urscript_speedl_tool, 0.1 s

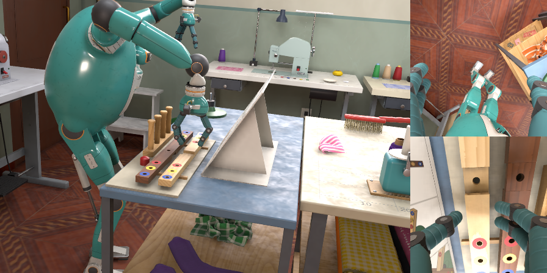R -13 444 1313, -1 100 0, -97 -1 22, 43, tips 0 -30 145, 12 29 147, -12 29 147. L -76 248 2231, 0 100 1, 64 1 -77, 126, tips 0 75 145, 12 -74 147, -12 -74 147. Base. Camera 1325, 2 31 95, 100 -7 0

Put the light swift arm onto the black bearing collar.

speedl(in_tool([0.001, 0.002, 0.066, 0.00, 0.00, 0.00]), a=5) # right
rq_move(169) # right
set_thumb([0.000, 0.000, 0.000]) # right
set_index([0.000, 0.000, 0.000]) # right
set_middle([0.000, 0.000, 0.000]) # right
speedl(in_tool([0.000, 0.000, 0.000, 0.00, 0.00, 0.00]), a=5) # left
rq_move(0) # left
set_thumb([0.000, 0.000, 0.000]) # left
set_index([0.000, 0.000, 0.000]) # left
set_middle([0.000, 0.000, 0.000]) # left
set_base([0.000, 0.000, 0.00])
